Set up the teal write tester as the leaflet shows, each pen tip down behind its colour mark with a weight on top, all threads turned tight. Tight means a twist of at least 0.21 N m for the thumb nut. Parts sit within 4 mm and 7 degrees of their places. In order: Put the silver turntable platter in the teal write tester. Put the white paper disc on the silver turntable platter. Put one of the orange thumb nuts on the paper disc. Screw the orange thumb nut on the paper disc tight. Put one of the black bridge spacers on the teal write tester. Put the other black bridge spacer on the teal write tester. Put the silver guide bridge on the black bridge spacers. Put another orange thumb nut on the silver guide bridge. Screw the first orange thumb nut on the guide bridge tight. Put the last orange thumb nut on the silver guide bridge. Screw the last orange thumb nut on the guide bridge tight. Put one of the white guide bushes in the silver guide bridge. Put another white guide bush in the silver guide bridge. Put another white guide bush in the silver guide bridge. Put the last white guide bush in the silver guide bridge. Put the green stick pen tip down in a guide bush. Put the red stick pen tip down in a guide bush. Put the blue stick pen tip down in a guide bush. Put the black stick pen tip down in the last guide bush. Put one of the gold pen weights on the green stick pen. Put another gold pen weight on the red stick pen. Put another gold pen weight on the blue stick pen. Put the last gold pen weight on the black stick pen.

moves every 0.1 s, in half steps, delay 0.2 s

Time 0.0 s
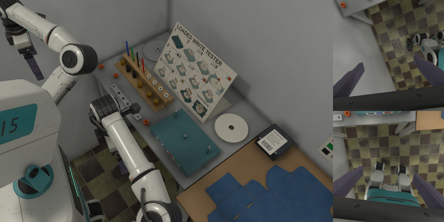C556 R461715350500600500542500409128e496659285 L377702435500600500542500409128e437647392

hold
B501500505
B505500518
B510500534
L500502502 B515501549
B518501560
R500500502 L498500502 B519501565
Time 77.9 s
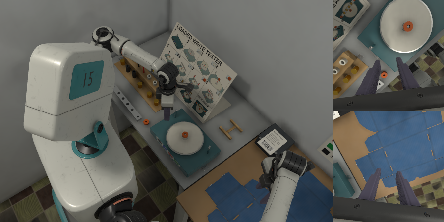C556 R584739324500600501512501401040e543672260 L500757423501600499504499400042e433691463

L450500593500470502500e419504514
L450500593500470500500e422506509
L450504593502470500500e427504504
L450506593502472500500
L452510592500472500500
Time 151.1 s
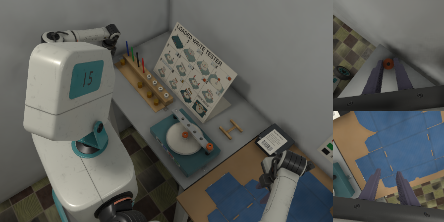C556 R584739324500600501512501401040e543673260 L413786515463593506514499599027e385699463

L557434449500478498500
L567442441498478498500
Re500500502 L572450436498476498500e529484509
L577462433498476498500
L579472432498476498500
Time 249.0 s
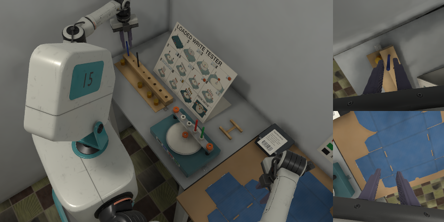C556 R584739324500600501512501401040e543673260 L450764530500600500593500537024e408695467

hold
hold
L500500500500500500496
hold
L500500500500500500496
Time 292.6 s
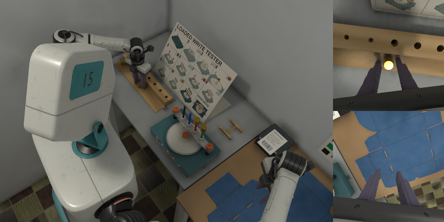C556 R584739324500600501512501401040e543673260 L468787483500600500579500438038e397700466

L500498500500500500462
hold
hold
hold
hold
hold
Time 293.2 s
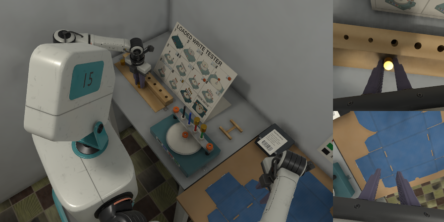C556 R584739324500600501512501401040e543673260 L468787483500600500579500438024e397700466

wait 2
L500490500500500500505
L503474497
L514452485500494500500
L526434469500488500500
L539424454500484500500
L548424441500480500500
L552426436500476500500
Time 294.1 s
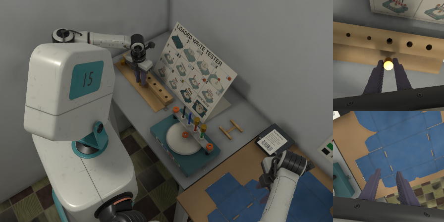C556 R584739324500600501512501401040e543673260 L472775478501600500582499443024e399697466

L552426436500476502500
L554428436500478500500e555470500
L558434433498478500500e560466497
L559442429498476500500
L562448426500476500500
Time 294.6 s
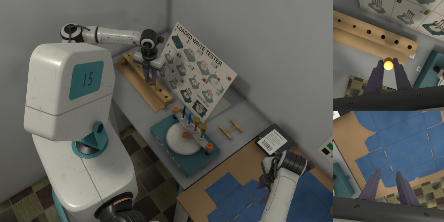C556 R584739324500600500512500401040e543673260 L486755461500600501592500462024e413690466

L565454422500476500500
L567458421498476500500
L565462421498476500500
L565460422500478498500e578466464
L567460421500478498500
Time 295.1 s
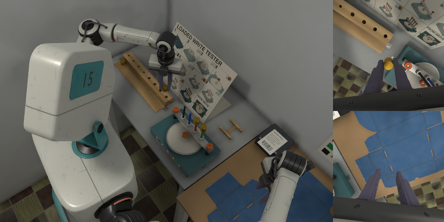C556 R584739324500600500512500401040e543673260 L504742440500600500599500484024e435683461

L567462421500476498500
L564464424500478498500
L557464431500480500500
L543472448498484500500
L528484467498490498500
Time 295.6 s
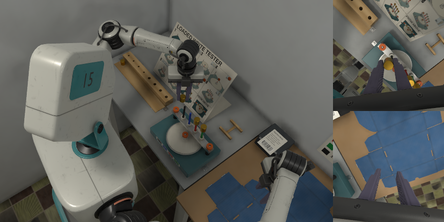C556 R584739324500600500512500401040e543673260 L522732419500600501600500505024e456675448

L513492487
L503498497
hold
L500500500
L500500500
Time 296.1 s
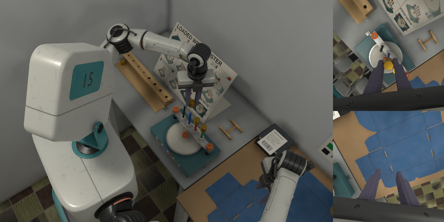C556 R584739324500600501512501401040e543673260 L527729412500600500599500512024e460674444

L499506496
L499516494
L500530490
L499542485
L500542490
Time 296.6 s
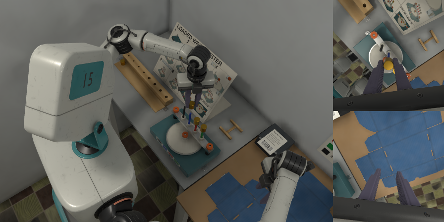C556 R584739324500600501512501401040e543673260 L527732411500600500599500512024e460675444

L501536496
L500530500
L500526500
L500520500
L500512500
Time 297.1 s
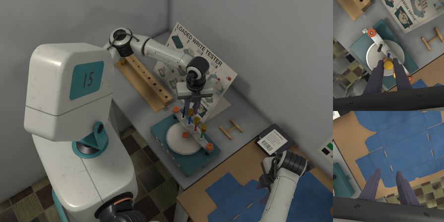C556 R584739324500600501512501401040e543673260 L527742410500600500599500511024e461680445

hold
hold
hold
L500500500500500500514
hold
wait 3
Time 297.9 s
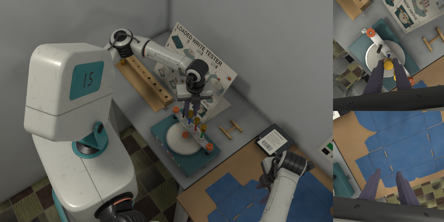C556 R584739324500600501512501401040e543673260 L527744410500600500599500511032e461681446

hold
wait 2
L500488500e498486498
L500474500
L498450502500496500500
L492436508500488500500
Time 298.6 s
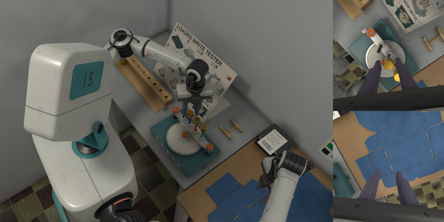C556 R584739324500600501512501401040e543672260 L527742410500600500599500512038e461678445

L474450533500478500500
L455478562500468500500
L443494577500462500500
L439498580500462502500
L439500580500462502500
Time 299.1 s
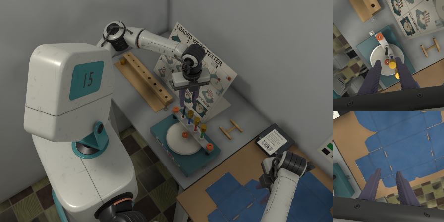C556 R584739324500600501512501401040e543673260 L520731419501600500595499531038e450674452

L439500580500462502500
L438500582502464500500e423502530
L438500582502464500500
L439500580500462502500
L439502580500462502500
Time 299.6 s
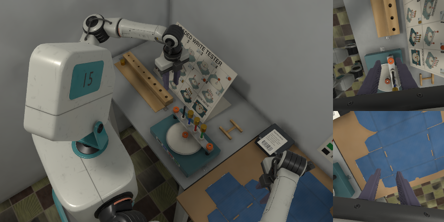C556 R584739324500600501512501401040e543673260 L503731441501600501578499562038e429676461

L440500583502462500500
L440500583502462500500
L439500580500462502500
L441500581500464502500e446508502
L441506579502464500500
